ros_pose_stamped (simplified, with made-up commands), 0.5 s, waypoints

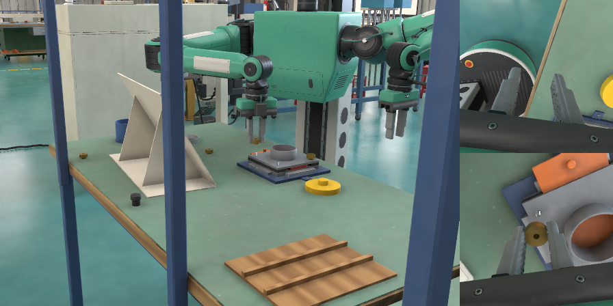R 468 69 872, 0 0 -100, -80 60 0, 24. L 341 438 919, -1 -2 -100, 96 -29 0, 35. Base. Camera 1730 880 1262, -78 -56 -28, -58 81 1
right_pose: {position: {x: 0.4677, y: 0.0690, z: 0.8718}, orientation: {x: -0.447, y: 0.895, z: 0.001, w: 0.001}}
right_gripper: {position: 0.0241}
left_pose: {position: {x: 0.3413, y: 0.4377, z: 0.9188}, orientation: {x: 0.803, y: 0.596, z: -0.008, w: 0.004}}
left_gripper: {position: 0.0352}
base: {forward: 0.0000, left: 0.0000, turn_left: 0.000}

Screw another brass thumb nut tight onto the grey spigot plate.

right_pose: {position: {x: 0.4615, y: 0.0673, z: 0.8414}, orientation: {x: -0.446, y: 0.895, z: 0.001, w: 0.000}}
right_gripper: {position: 0.0002}
left_pose: {position: {x: 0.3415, y: 0.4375, z: 0.9189}, orientation: {x: 0.803, y: 0.596, z: -0.008, w: 0.004}}
